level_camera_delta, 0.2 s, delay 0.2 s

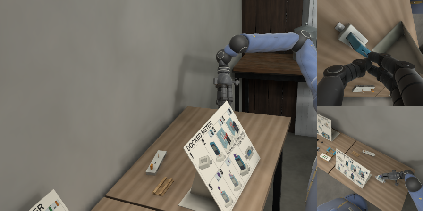R 240 737 1553, -12 83 -54, 29 -49 -82, 0, tips 0 -7 176, 15 5 178, -15 5 177. Base. Camera 894, -4 40 91, 100 10 0

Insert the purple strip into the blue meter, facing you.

R500512501500501500500t500509496i500491496m500493497 B500500500
